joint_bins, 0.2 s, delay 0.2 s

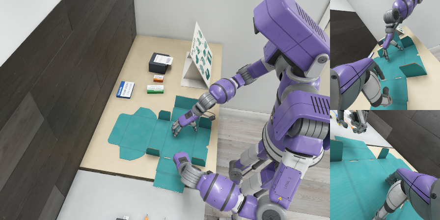R joints 27 31 -49 106 15 -59 29, 398 -66 26, 0 0 -100, 90 43 0, 96, tips 16 -11 123, 21 106 124, 4 102 126, -12 107 122. L joints 17 41 -19 102 77 -60 -53, 391 168 79, 8 -16 -98, -40 90 -18, 13, tips 17 -26 106, 18 -65 107, 6 -43 74, -10 -40 66. Torso joints 524. Base. Camera 389 756 1147, 9 -65 -76, -99 -16 1

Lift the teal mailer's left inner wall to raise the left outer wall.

128 126 128 122 128 132 127 255 128 128 128 128 128 128 128 129 128 128 128 128 154 123 126 76 143 107 86 20 127 129 129 127 128 129 127 128 130 128 128 129 128 128 128 128
